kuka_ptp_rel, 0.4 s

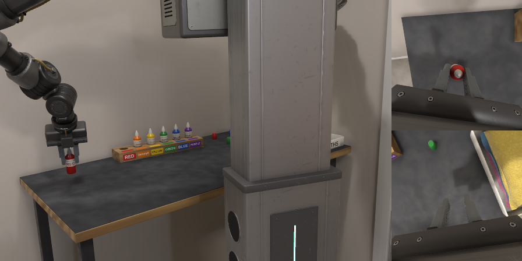R joints 78 32 -115 111 -59 -32 160, 454 -221 128, 21 1 -98, 7 -100 0, 30. L joints 38 67 -85 109 -24 -39 103, 412 417 69, 41 -1 -91, -1 -100 0, 27. Torso joints 871. Base. Camera -845 392 425, 93 -27 -23, -29 -96 -4

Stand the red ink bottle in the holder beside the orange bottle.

R: PTP_REL {A1 -0.01, A2 0.05, A3 0.01, A4 -0.05, A5 0.06, A6 0.04, A7 -0.11}
L: PTP_REL {A1 3.84, A2 -0.24, A3 2.20, A4 3.75, A5 -9.05, A6 -1.99, A7 6.51}
L: GRIP(23.3)
